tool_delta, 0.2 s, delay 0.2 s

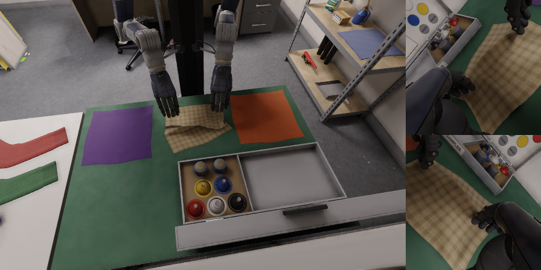R -129 585 513, 0 100 -3, 40 -2 -92, 81, tips 15 -1 124, 21 94 126, 4 95 125, -12 95 122, -28 96 106. L 47 585 537, 1 100 -3, 15 3 99, 74, tips 15 -4 125, 21 -92 126, 4 -95 125, -12 -96 122, -28 -93 108. Base. Camera 638, -1 84 54, 100 1 0

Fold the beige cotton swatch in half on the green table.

R500503508500500499479t500516499i499489500m500491500r500487499l500488503 L500497509500500501482t500492499i500509500m500512500r500514500l500510502 B500500500
